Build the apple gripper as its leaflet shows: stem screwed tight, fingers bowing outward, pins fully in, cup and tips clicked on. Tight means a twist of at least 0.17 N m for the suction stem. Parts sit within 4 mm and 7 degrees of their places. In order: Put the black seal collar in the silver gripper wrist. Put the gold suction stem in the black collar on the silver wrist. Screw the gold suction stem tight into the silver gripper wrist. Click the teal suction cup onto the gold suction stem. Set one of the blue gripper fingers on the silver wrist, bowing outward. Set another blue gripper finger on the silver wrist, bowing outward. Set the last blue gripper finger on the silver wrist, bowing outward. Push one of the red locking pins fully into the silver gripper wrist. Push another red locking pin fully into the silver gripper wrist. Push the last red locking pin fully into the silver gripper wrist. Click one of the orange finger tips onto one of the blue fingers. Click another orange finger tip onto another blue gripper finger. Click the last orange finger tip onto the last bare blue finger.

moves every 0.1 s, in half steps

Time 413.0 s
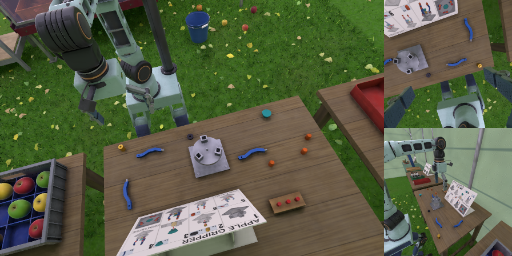C559 R438621336500600500402500481138e421571420

hold
R500496500
R500486500e500486500
R500474500e500472500
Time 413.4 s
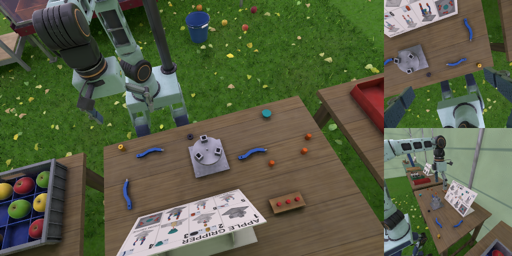C559 R438619336500600500402500481138e421570420

R500462500e500462500
R500452500e498460498
R500448500e498458496
R500456500e500458498
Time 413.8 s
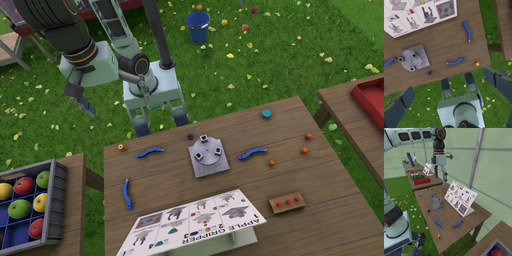C559 R438608336500600500402500481138e420562419

R500460500e500458500
R500460500e500458500
R500458500e500458500
R500458500e500458500
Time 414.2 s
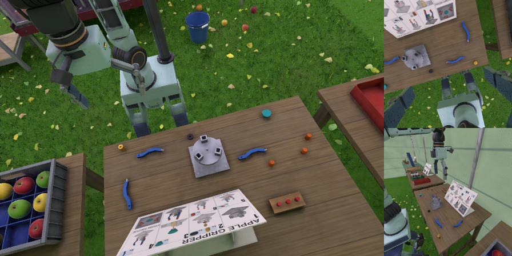C559 R438599336500600500402500481138e420552419

R500460500e500458500
R500460500e500458500
R500458500e500458500
R500458500e500458500
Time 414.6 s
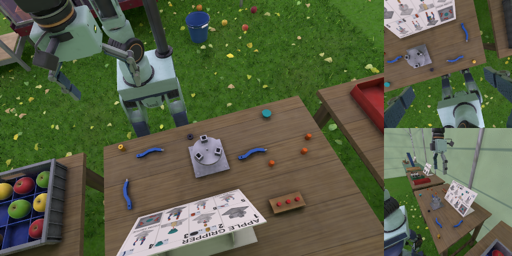C559 R438590336500600500402500481138e420543419

R500460500e500458500
R500468500e502458502
R500478500e502466504
hold
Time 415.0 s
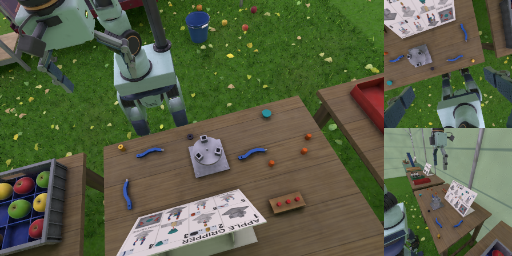C559 R438584336500600500402500481138e421535420

hold
hold
hold
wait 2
B500502500
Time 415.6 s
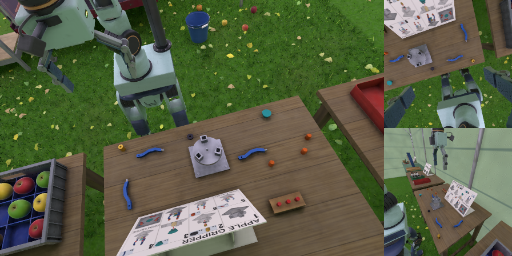C559 R438584336500600500402500481138e421534420

B499506500
B499510501
B499513501
B498517501
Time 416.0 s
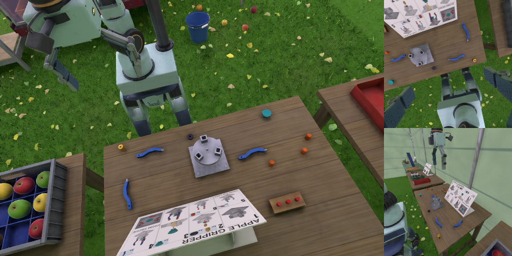C559 R442584337500600500402500481138e424534421

B498520501
B497523502
B497526502
B497529502
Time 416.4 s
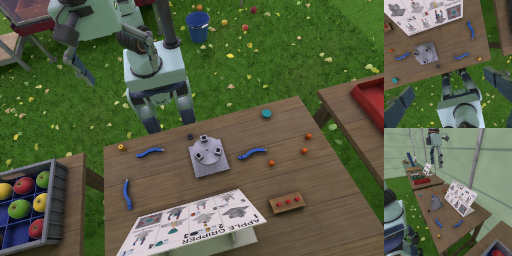C559 R452584340500600500402500480138e434534424

B497532502
B496533503
B496535503
B496537503
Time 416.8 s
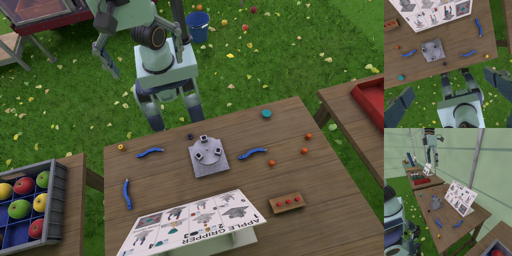C559 R464584344500600500402500479138e448534428

B496538502
B496539503
B496538503
B495539503
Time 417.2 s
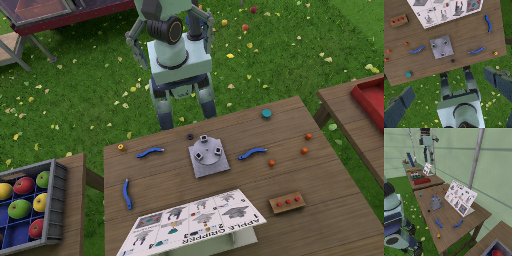C559 R483584350500600500402500478138e464534433

B495538502
B496537503
B496536503
B496535503
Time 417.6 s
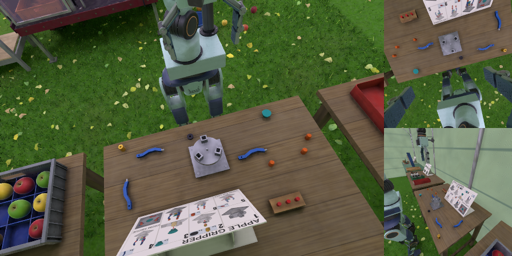C559 R499584356500600500403500478138e479534439

B497533502
B497531502
B497528502
B497525502
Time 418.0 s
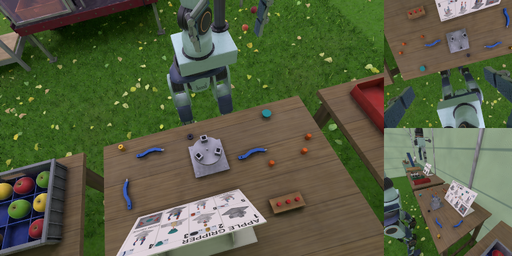C559 R513584360500600500403499477138e492534443

B497522501
B498519501
B499516501
B499512501
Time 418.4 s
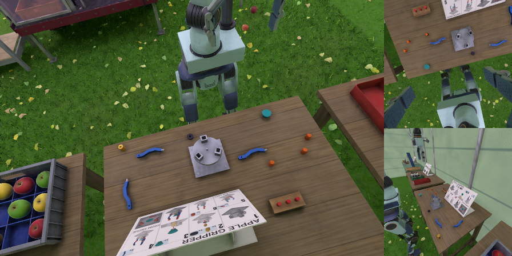C559 R521584363500600500403500477138e501534446

B499508501
R498500500 B499504501
hold
hold
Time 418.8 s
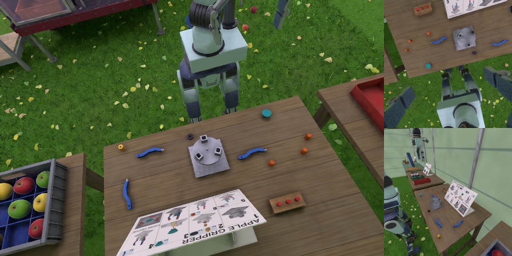C559 R524584364500600500403500476138e503534447

hold
hold
hold
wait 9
R490522501500504500496e490500505
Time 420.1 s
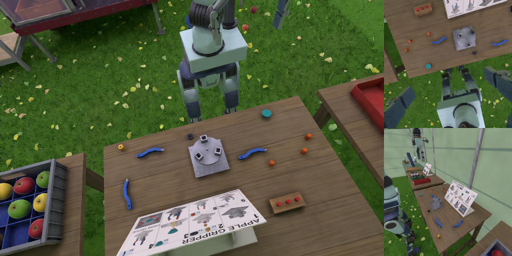C559 R524584364500600500403500476138e503534447

R480540502500506500500
R482538502
R486526499
hold
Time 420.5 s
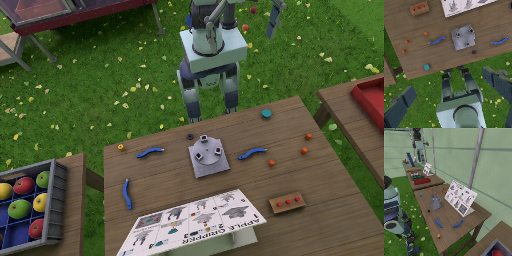C559 R521590364500600500402500479134e501534449

hold
hold
R492518501500502500492
R474554502500508500500e489498511
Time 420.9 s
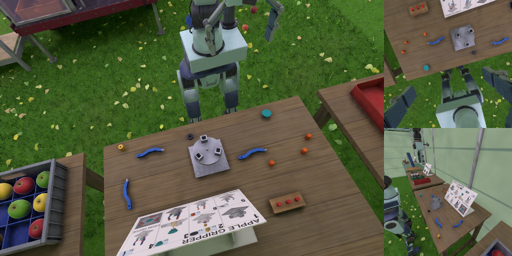C559 R519592364500600500402500480131e501534449

R458584502500512500484e483498514
R448604503500514500500e483500514
R448600503500514500491
R450592503500514500500
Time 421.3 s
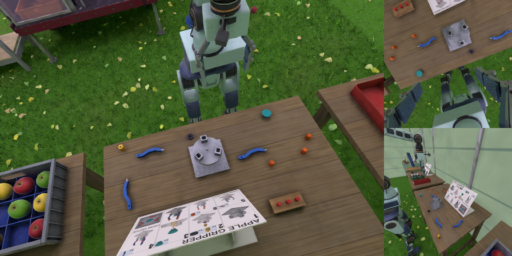C559 R509613364500600500401500490110e499534451

R452592503500514500489
R450596503498514500500
R452594503498514500489
R452596503500514502500
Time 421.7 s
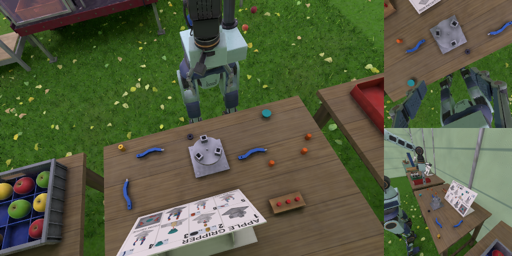C559 R498634365501600500400501501094e499534448

R452594503500514502489
R450596503498514500500
R452594503498514500489
R450596503498514502500
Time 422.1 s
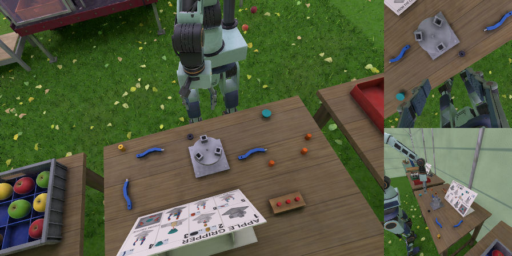C559 R488655365500600500401500511077e499536438

R452594501498514502490
R450594503500514500500
R452592503500512500490
R454594500498512500500
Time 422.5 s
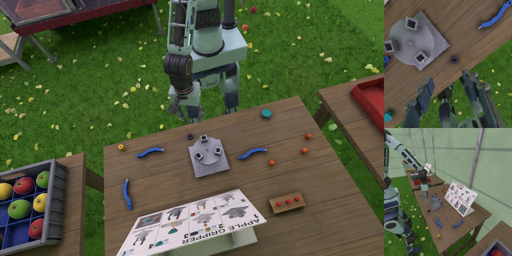C559 R477676365501600501402500521061e498540421

R460592502498512500495
R470590503498510502500
R482578502
R492560501
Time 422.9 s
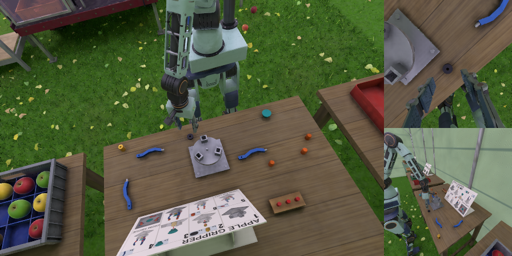C559 R471695366500600500404500527058e493548405

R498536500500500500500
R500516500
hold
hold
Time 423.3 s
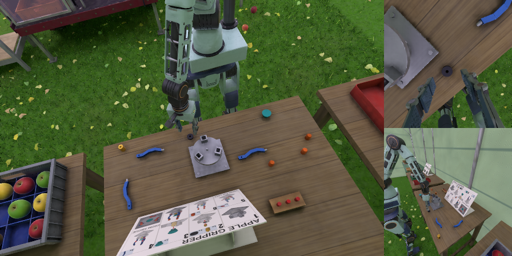C559 R471698365500600500404500527058e492551401

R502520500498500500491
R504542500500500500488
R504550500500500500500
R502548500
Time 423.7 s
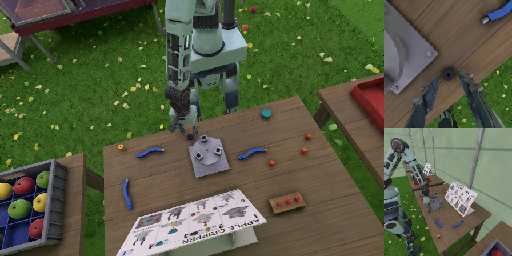C559 R472707365500600500404500527046e490555396

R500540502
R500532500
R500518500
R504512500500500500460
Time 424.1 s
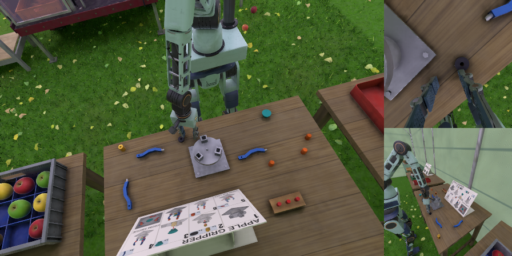C559 R471711366499600499404499527047e488559392

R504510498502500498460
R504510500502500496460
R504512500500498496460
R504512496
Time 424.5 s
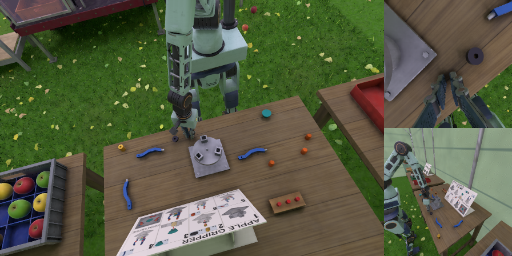C559 R472713365499600500404499527004e488560392

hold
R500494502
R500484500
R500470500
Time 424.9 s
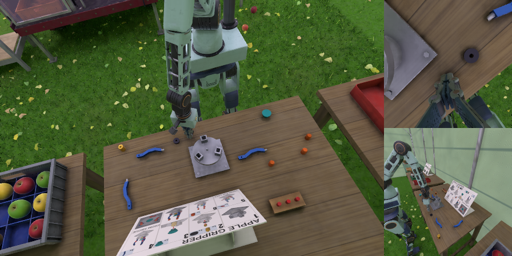C559 R472711365500600500404500527000e487559392

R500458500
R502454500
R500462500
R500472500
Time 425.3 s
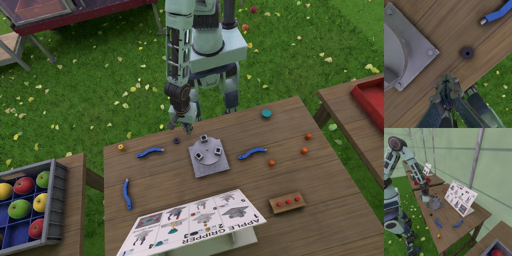C559 R472702366500600499404500527000e490553399

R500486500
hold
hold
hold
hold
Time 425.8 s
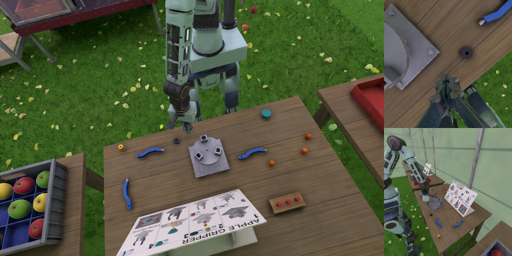C559 R472700365500600499404500527000e491552400

R485490495500504500514
R469478491500508500538
R451464487500510500500
R442462485500512500540
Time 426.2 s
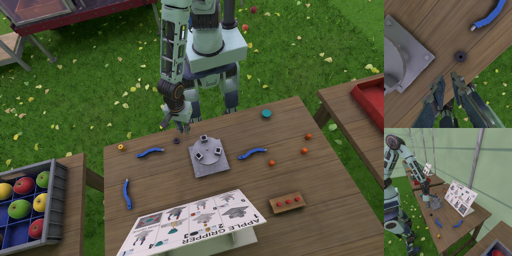C559 R466696364500600500405500531023e490551402

R440480484500514500534
R449508487502512500500
R471526491502506500500
R490528497
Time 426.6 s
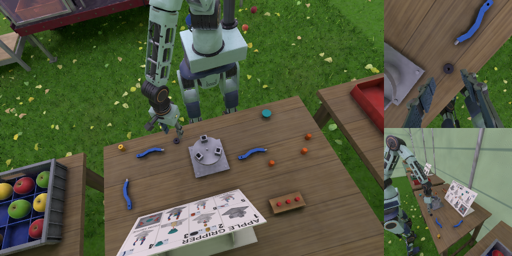C559 R456696361501600501408500539057e485553400

R498518500
hold
hold
hold
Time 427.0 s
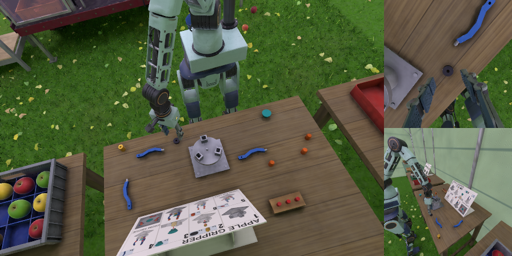C559 R455698361500600500408500539057e484555398

R500522500498502500492
R500542500500502500489
R500552502500500500500
R502548500
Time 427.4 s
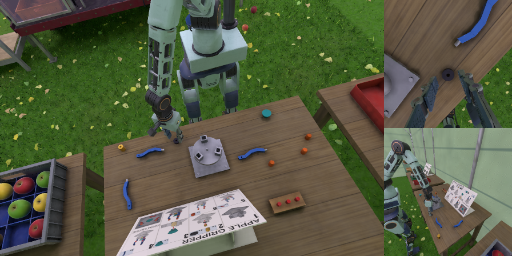C559 R455707361500600500408500539046e482559394

R500540502
R500532500
R500518500
R500506500
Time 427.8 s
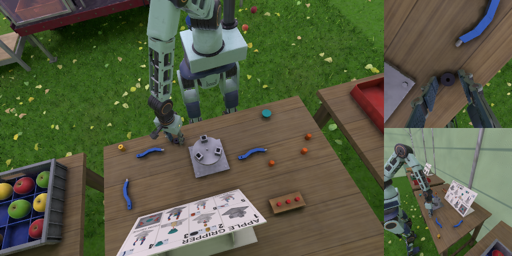C559 R455712361500600500408500539046e479563390

R500500500
R500500500500500500460
R500500500500500500460
R500500500500500500460
R500500500500500500461
